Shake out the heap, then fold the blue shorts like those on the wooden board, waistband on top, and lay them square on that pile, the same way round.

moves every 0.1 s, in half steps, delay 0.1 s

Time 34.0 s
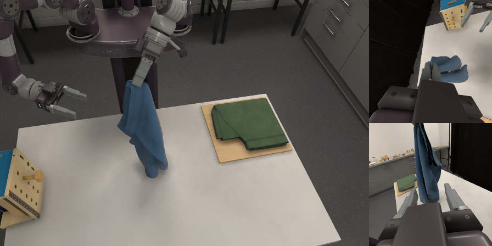C554 R417699410595517475475500403070e371623443 L467658401460571442486558580007e494592498

R501498504
hold
hold
R502498502
hold
hold
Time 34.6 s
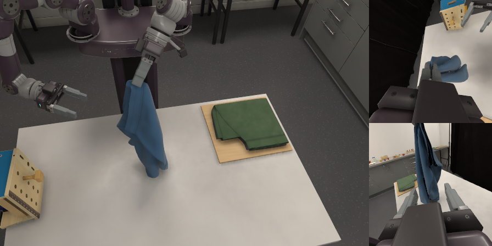C554 R417699410595517475475500403070e371623443 L467658401460571442486558580007e494592498

hold
hold
hold
hold
hold
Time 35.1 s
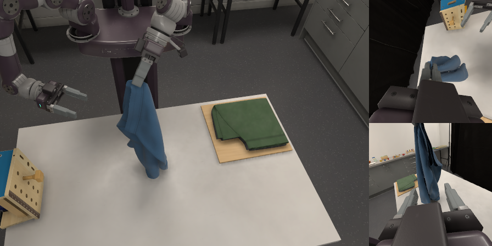C554 R417699410595517475475500403070e371623443 L467658401460571442486558580007e494592498

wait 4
R513496496500494498480
R524496489498486498500
R528496486498484498500 L502498502
R526496486500484498500
R526494486501484496500
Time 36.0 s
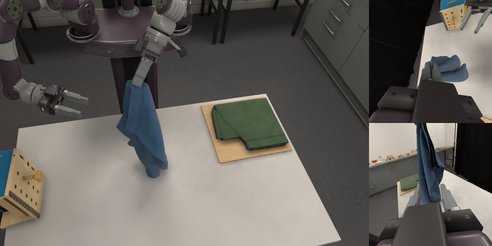C554 R422699407598516484484500401050e375625439 L467658400460571442486558580007e494592498

R526494486499484496500
R526496487499484496500
R526496486498486498500
R526494486500486498500
R526496487501484496500
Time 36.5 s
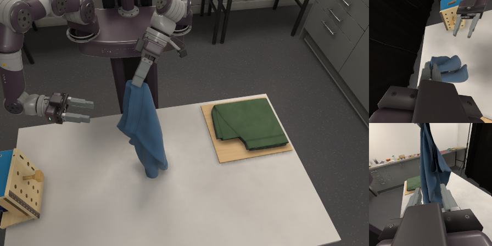C554 R429698402599513501501501400050e381629434 L467658401460571442486558580007e494592498

R526494486499484496500
R524494487498486498500
R515496494
R506498499500498500500
hold
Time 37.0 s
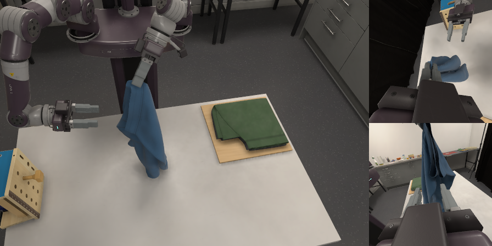C554 R434697399599511511511500401050e385633431 L467658400460571442486558580007e494592498

hold
hold
hold
hold
R501498504
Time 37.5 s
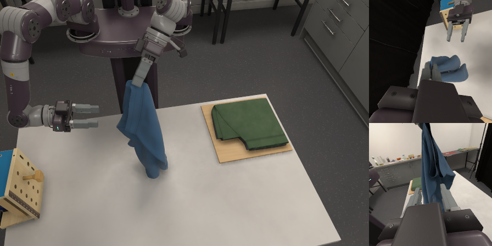C554 R434697399599511511511500401050e385633431 L467658401460571442486558580007e494592498

hold
hold
hold
hold
hold
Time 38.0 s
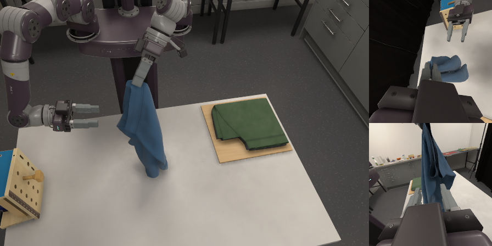C554 R434697399599511511511500401050e385633431 L467658401460571442486558580007e494592498

hold
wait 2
R518498486500500502496
R535498469
R541498465499502504500
R539500469499504506500
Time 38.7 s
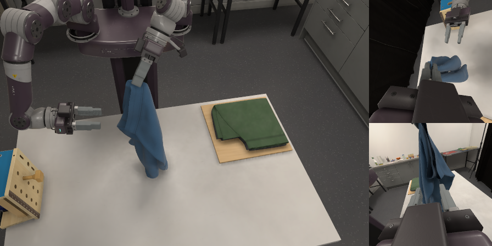C554 R438697395599512511511500401046e389635429 L467658401460571442486558580007e494592498

R536500477
R532498484497502504500
R530498490499502506500
R529500496499502506500
R527502498499504506500
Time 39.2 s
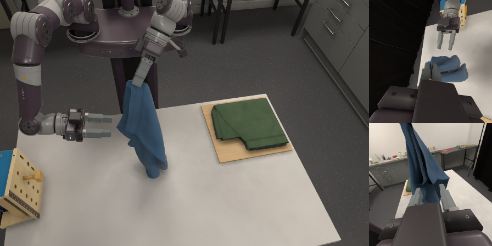C554 R447698389598517510510500400046e394634428 L467658401460571442486558580007e494592498

R524502499
R522502501499502504500
R520504503499502504500
R512502504
R504498503500500502500
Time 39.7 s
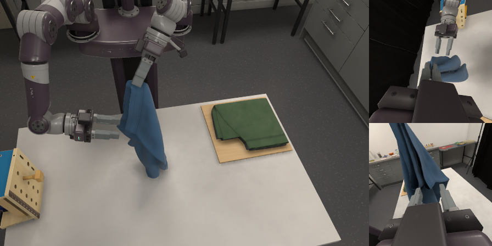C554 R453699389598520507508500400046e398633428 L467658401460571442486558580007e494592498

hold
hold
hold
hold
hold
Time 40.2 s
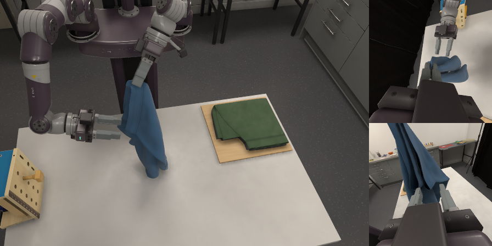C554 R453699389598521508508500400046e398633428 L467658401460571442486558580007e494592498

hold
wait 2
R504502503
R508506501498502500500
R510508499
R512506502500504500500
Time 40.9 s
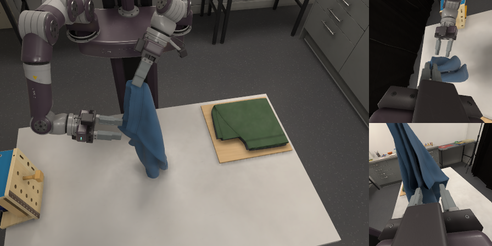C554 R455700389598521507507500400046e399634428 L467658401460571442486558580007e494592498

R514504502
R516502500500504500500
R518502501500504500500
R518502501500506500500
R520502499500506500500
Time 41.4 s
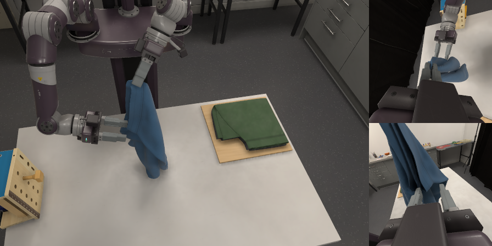C554 R459702388598520503503500400046e401634428 L467658401460571442486558580007e494592498

R520500501500504500500
R514500502
hold
hold
hold
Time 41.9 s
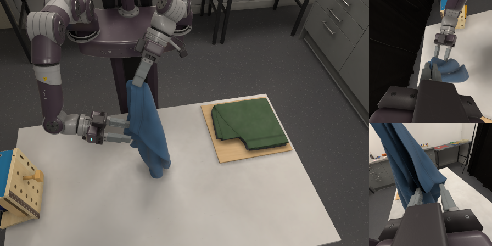C554 R462702388598520501501500400046e403634428 L467658401460571442486558580007e494592498

hold
hold
hold
hold
hold
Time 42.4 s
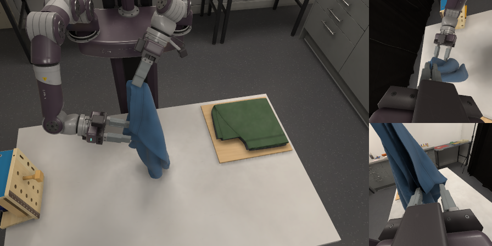C554 R462702388598520501501500400046e403634428 L467658401460571442486558580007e494592498

hold
hold
hold
hold
hold
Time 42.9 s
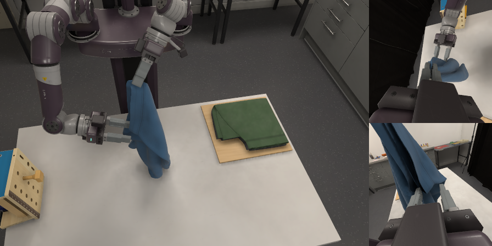C554 R462702388598520501501500400046e403634428 L467658401460571442486558580007e494592498

hold
hold
hold
hold
hold
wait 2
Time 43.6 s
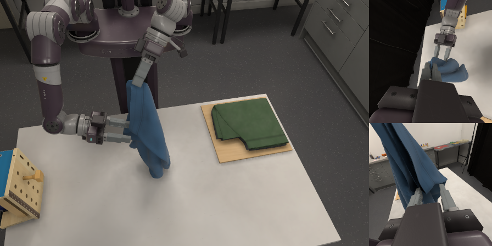C554 R462702388598520501501500400046e403634428 L467658401460571442486558580007e494592498

hold
hold
hold
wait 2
R500498500500500500488
R501498496
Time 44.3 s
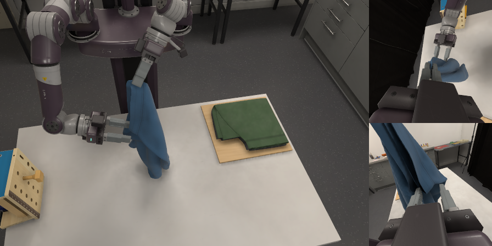C554 R462702388598520501501501400035e403634428 L467658401460571442486558580007e494592498

R503498494
R503500496
R503500496
R501498496
R501498496
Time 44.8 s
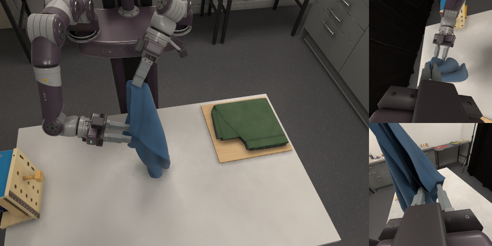C554 R462702386598520501501501400034e403635428 L467658401460571442486558580007e494592498

R501498496
R502498498
hold
hold
hold
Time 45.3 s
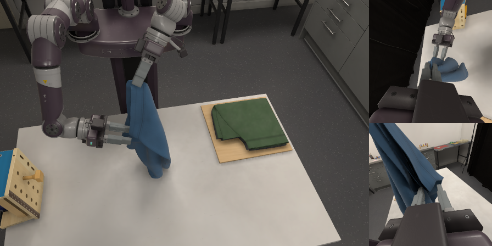C554 R462702385598520501501501400034e403636427 L467658401460571442486558580007e494592498

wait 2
R487496504
R473494506
R467492507
R469492508
R473492508
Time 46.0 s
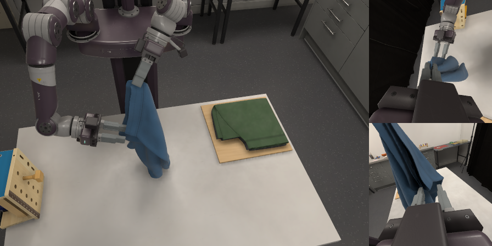C554 R456701386598520501501500400034e399634428 L467658401460571442486558580007e494592498

R474492511
R476490513500502500500
R476490513500504500500
R478490515500504500500
R480490515498504500500
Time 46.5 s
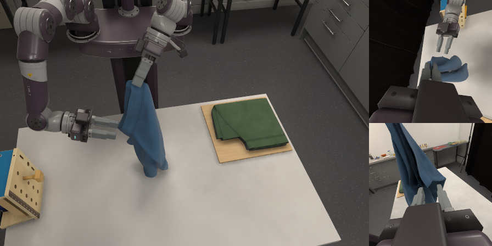C554 R449699388598520498498501400034e395631430 L467658401460571442486558580007e494592498

R488494510
hold
hold
hold
hold
